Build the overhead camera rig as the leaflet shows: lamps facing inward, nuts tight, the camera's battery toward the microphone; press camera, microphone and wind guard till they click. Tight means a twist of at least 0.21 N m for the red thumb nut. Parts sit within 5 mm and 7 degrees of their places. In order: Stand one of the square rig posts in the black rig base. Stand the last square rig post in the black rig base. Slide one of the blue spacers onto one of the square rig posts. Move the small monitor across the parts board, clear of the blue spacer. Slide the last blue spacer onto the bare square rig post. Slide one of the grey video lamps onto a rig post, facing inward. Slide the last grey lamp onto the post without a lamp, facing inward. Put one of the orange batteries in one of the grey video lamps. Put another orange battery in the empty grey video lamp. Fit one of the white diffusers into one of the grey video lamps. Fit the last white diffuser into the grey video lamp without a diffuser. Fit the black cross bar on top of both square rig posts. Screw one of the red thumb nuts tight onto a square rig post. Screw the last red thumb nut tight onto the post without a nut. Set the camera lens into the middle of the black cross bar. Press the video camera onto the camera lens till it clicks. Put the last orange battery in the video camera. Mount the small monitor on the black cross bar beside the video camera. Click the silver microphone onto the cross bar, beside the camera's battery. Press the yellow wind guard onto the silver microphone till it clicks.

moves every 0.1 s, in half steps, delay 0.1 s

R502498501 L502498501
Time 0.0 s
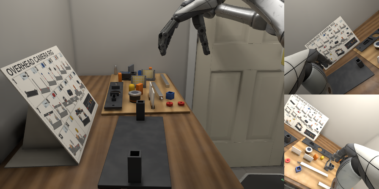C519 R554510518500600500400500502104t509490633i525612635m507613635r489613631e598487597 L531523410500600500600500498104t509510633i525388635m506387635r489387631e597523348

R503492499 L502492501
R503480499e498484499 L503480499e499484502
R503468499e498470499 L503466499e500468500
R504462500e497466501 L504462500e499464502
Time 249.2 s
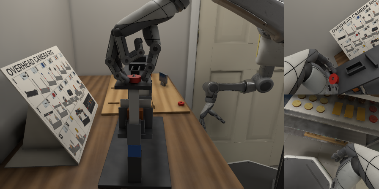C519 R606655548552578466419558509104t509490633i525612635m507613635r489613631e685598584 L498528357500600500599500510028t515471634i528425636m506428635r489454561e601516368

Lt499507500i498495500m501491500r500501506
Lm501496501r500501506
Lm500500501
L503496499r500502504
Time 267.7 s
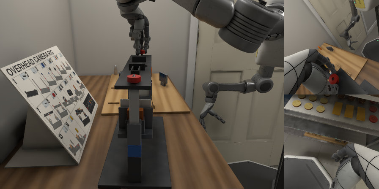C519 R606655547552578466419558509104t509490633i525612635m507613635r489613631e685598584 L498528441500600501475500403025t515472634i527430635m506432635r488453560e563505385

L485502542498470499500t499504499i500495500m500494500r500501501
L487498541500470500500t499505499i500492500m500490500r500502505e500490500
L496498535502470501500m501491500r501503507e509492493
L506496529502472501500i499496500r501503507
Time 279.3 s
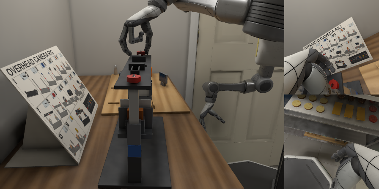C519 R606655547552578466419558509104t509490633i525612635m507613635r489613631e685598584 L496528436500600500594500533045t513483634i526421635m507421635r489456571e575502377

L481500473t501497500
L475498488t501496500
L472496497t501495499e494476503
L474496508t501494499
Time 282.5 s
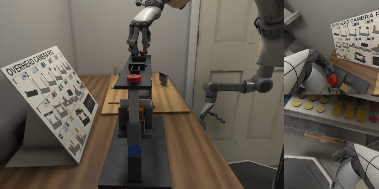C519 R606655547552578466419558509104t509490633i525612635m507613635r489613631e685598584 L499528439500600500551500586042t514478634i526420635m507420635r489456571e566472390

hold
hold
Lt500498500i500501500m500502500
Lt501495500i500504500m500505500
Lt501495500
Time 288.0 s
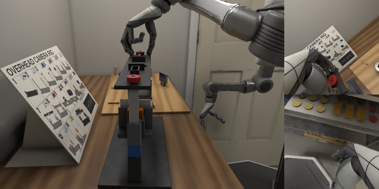C519 R606655547552578466419558509104t509490633i525612635m507613635r489613631e685598584 L499528439500600500600500496041t514478634i526420635m507420635r489456571e578512376

L503498502
Lt500501500
hold
Lt500499500i500501500m500501500
Lt501496500i500504500m500504500
Li500505500m500505500
Lt501496500i500505500m500505500
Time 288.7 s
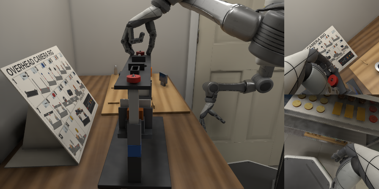C519 R606655547552578466419558509104t509490633i525612635m507613635r489613631e685598584 L499528440500600500600500496034t514475634i526424635m506424635r489456571e578512376

Lt501496500i500505500m500505500
Li500505500m500505500
Lt501497500i500505500m500505500
Lt501497500i500505500m500505500
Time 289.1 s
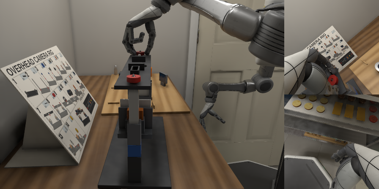C519 R606655547552578466419558509104t509490633i525612635m507613635r489613631e685598584 L499528440500600500600500496026t515471634i526429635m506430635r489456571e578512376

Lt501497500i500505500m500505500
Lt500501500i500505500m501500500
Li500505500
hold
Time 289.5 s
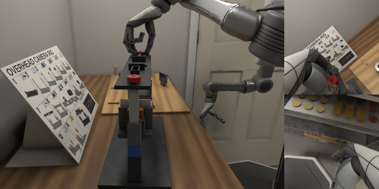C519 R606655547552578466419558509104t509490633i525612635m507613635r489613631e685598584 L499528440500600500600500496023t515472634i526434636m507430636r489456571e578512376

Lt501488498i499505498m499507498r500500499
Lt502475493i498511496m499513495r500500497
Lt504464486i497517493m499518492
L504498500500506500500t504466486r500500497
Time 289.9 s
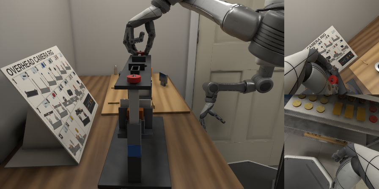C519 R606655547552578466419558509104t509490633i525612635m507613635r489613631e685598584 L499528440500600500600500496018t515468634i526436635m507432635r489456569e578512376

L503498499500512500500t503466487i496517493m499519492r500500497
L503498499500520500500t503467487r500500497
L504498500500528500500t503467487r500500497
L503498499500532500500t503466486m498518492r500499497
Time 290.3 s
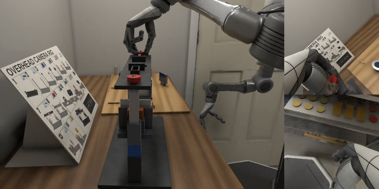C519 R606655548552578466419558509104t509490633i525612635m507613635r489613631e685598584 L499528440500600499598500482018t515469634i525436635m508432635r489456565e579514376

L503498499500534500500t503466486r500499497
L503498499500534500500t503466486r500499497
L503498499502534501500t503466486r500499498
L503498499502536501500t503466486
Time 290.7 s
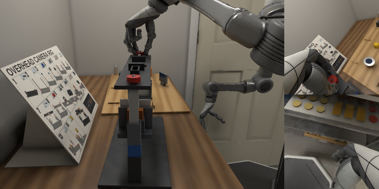C519 R606655548552578466419558509104t509490633i525612635m507613635r489613631e685598584 L499528440500600500591500458018t515468634i525436635m508432635r489455561e580517376

L503498499500534500500t503466486r500498499
L503498499500528500500t503466486
L501498498501518498500t503466486
L503498499501514498500t503467486
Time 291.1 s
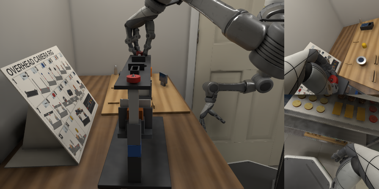C519 R606655547552578466419558509104t509490633i525612635m507613635r489613631e685598584 L499528440500600500580500441018t515468634i525435635m508432635r489453560e580518376

L503498499500512500500t502467486
L501498498500512500500t502466486
L502498501500514500500t502467486
L503498499500520500500t502467486e498490499
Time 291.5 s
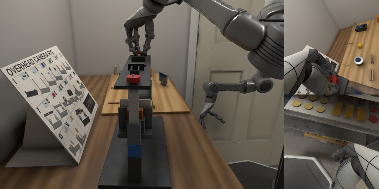C519 R606655547552578466419558509104t509490633i525612635m507613635r489613631e685598584 L499528440500600500574500432018t515468634i524435635m507433635r489453560e579518376

L503498499500528500500t502467486i498517493
L503498499500534500500t502467486
L500498500500536500500t502467486
L502498501500532500500t502467486
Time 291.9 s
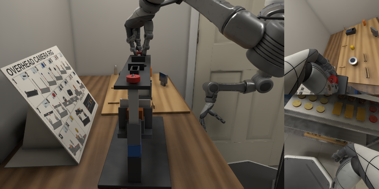C519 R606655547552578466419558509104t509490633i525612635m507613635r489613631e685598584 L499528440500600500558500419018t516468634i525436635m507433635r489453560e577517377

L503498499500528500500t502467486
L501498498500518500500t501467487
Lt501467486
L502498501t501467486m498518491
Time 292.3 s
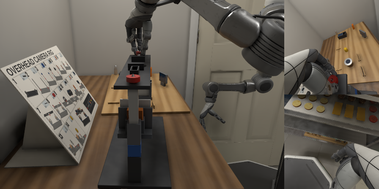C519 R606655548552578466419558509104t509490633i525612635m507613635r489613631e685598584 L499528440500600500548500412018t516468634i525435635m507433635r489453560e576517377

Lt501467486
Lt501472490i498514495m499515493
L500498500500504500500t500488497i499506498m501507498
L500498500500506500500t500501500i500499500m501500500
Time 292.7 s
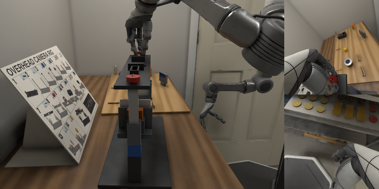C519 R606655547552578466419558509104t509490633i525612635m507613635r489613631e685598584 L499528440500600500547500412018t515469634i526435635m506433635r489453560e576517378

L500498500500506500500m501499500
Li500499500m501499500
L502498501500504500500t500500499m501499500
Lt500501500i500498500m500498500
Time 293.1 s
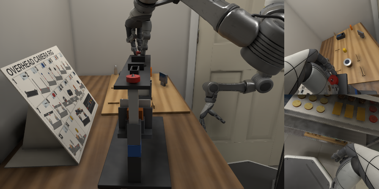C519 R606655547552578466419558509104t509490633i525612635m507613635r489613631e685598584 L499528440500600500544500410023t515471634i526433636m507431636r489453560e575516378

Lt499504500i500492500m500493500r500501502
Lt499507500i500487500m500489500r500502506
Lt499509500i500488500m500489500r500503507
Lt499504500i500494500m500492500r500502507
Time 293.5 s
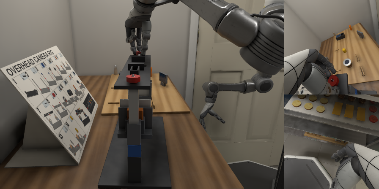C519 R606655547552578466419558509104t509490633i525612635m507613635r489613631e685598584 L499528440500600500543500410041t514478634i526421635m507421635r489455566e575516378

Lt500500501i500499500r500501505
L504498500500496500500t500498500m500499500
L504496500500492500500m500502500r500500502
L503496499500484500500m500503500
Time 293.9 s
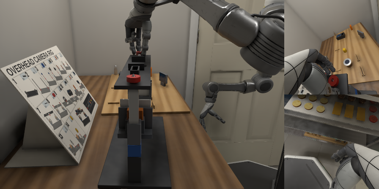C519 R606655547552578466419558509104t509490633i525612635m507613635r489613631e685598584 L499528440501600500546500411043t514478634i526420635m507418635r489456571e575516378

L503496499500478500500
L504496500500466500500
L504498500499454502500
L504498500499448502500
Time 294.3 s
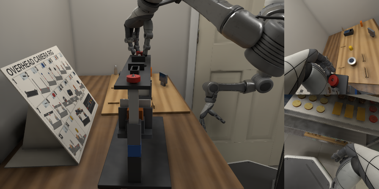C519 R606655547552578466419558509104t509490633i525612635m507613635r489613631e685598584 L499528439501600500567500426042t514478634i526420635m507420635r489456571e579517376

L503498502499450502500
L502498501500470500500
L502498501500496500500
L503498499499506502500
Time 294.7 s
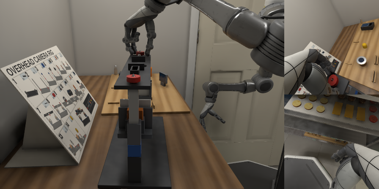C519 R606655548552578466419558509104t509490633i525612635m507613635r489613631e685598584 L499528439501600500582499443042t514478634i526420635m507420635r489456571e580517375

hold
L503496502500502500500
hold
Li500501500m500501500
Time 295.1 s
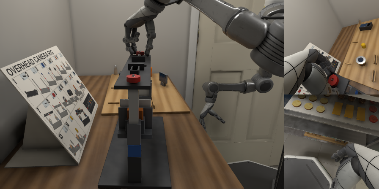C519 R606655547552578466419558509104t509490633i525612635m507613635r489613631e685598584 L499528440500600500581500441041t514478634i526420635m507420635r489456571e580517375

Lt501496500i500505500m500505500
Li500505500m500505500
Lt501496500i500505500m500505500
Lt501497500i500505500m500505500
Lt501497500i500505500m500505500
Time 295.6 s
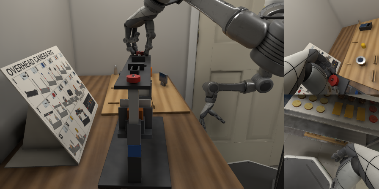C519 R606655547552578466419558509104t509490633i525612635m507613635r489613631e685598584 L499528439500600500581500441032t515474634i526426636m507426635r489456571e580517375

Lt501497500i500505500m500505500
Lt501497500i500505500m500505500
Lt501497500i500505500m500505500
Li500502499m500502499
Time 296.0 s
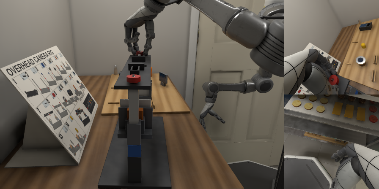C519 R606655547552578466419558509104t509490633i525612635m507613635r489613631e685598584 L499528440500600500581500441023t515471634i526432636m507432636r489456571e580517375

Lt501484496i499508497m499507496r500500498
Lt503472490i498513495m499513494r500500497
Lt504466487i497517494m499516493r500500497
L504496500500504500500t503468487r500500497
L503496502500510500500t503467487i496518494m500517493r500500497
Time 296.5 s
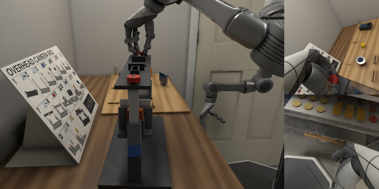C519 R606655547552578466419558509104t509490633i525612635m507613635r489613631e685598584 L499528439501600500580499440019t516468634i526433635m506433635r489456568e580517375

L502498501500520500500t503468487r500500497
L504498500500528500500t503467487r500500497
L504498500500532500500t503467486i497518493r500499497
L503498502500534500500t503467487m499516493r500499497
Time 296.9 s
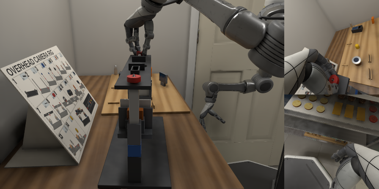C519 R606655547552578466419558509104t509490633i525612635m507613635r489613631e685598584 L499528439500600500567500426019t515468634i525433636m507434635r489456564e579517376

L503498502500528500500t503467487m499515493
L503498502500518500500t503467487r500499498
L503496502500514500500t503467486
L503498502500514500500t503467486r500499499
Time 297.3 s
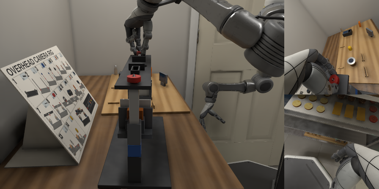C519 R606655547552578466419558509104t509490633i525612635m507613635r489613631e685598584 L499528439500600500555500417018t515469634i526433636m507435635r489455561e577517377

L503498502500512500500t503467486r499499499
L505496503500512500500t503467487
L503498502500514500500t503467487
L503498502500514500500t503467487
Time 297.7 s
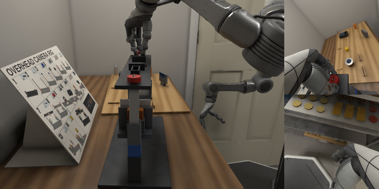C519 R606655547552578466419558509104t509490633i525612635m507613635r489613631e685598584 L499528439500600500548500412018t515469634i526433636m506435635r488454560e576517378

L503496502500514500500t503467487
L503496502500514500500t503467487
L505498503500514500500t503467487
L505498503500514500500t503467487m499513494
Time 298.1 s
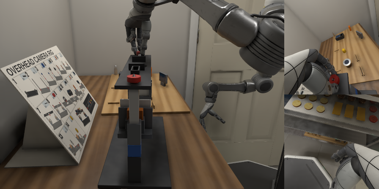C519 R606655547552578466419558509104t509490633i525612635m507613635r489613631e685598584 L499528439500600500540500408018t515469634i526433636m506435635r488454560e575516378

L503496502500496500500t502467487
Lt502467487
Lt502467487m501513494
Lt502467487
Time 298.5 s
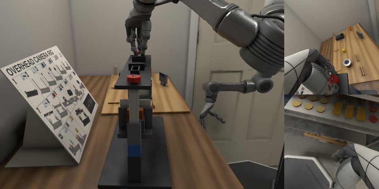C519 R606655547552578466419558509104t509490633i525612635m507613635r489613631e685598584 L499528439500600500542500409018t515469634i526433636m506435635r488454560e575516378

Lt502467487
Lt501482495i499510497m500507497
Lt500499500i499500500m499500500
L503494502t500501500i500499500
Lm500499500
L503484499i500499500m500499500
L503466499t500500499m500499500
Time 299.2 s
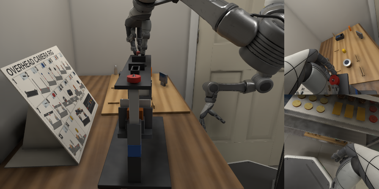C519 R606655547552578466419558509104t509490633i525612635m507613635r489613631e685598584 L499526439500600500542500409022t515471634i526431636m505433635r488454560e574516378

L502452508500498500500t500503499i499495499m500495499r500500501
L500448523500492500500t499507500i500491500m501490500r500502505
L497468545500484500500t499505501r501503507
L493506570499474502500i500496500m501495500r501502507
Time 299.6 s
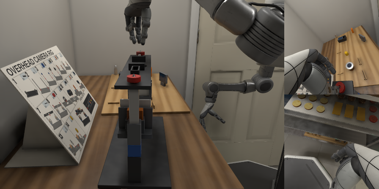C519 R606655547552578466419558509104t509490633i525612635m507613635r489613631e685598584 L498518445501600500548500412036t514476634i525423636m506425635r489456565e571509379

L491540583499468502500t500499500m501498500r501501506
L491558583502470501500t500499500r500500504
L492568577502472501500e489470507
L494574569502476501500
